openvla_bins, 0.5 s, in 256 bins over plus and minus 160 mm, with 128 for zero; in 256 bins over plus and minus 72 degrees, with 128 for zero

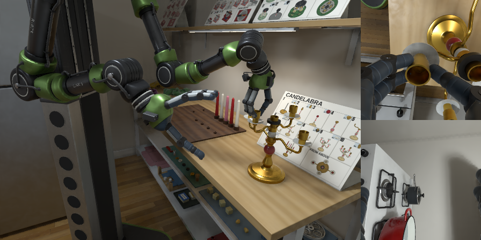R 52 13 508, 90 28 -34, 13 -91 -40, 126, tips 0 -75 146, 12 74 147, -12 74 147. L 271 -27 808, -4 94 33, 90 -11 42, 18, tips 0 17 143, 12 -17 145, -12 -19 145. Base. Camera 535, 0 -93 -36

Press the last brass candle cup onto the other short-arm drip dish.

128 128 128 128 128 128 255 128 128 128 128 128 128 128 128 128 128 129 129 128 128 128 58 128 149 136 128 110 133 128 110 133 128 128 128
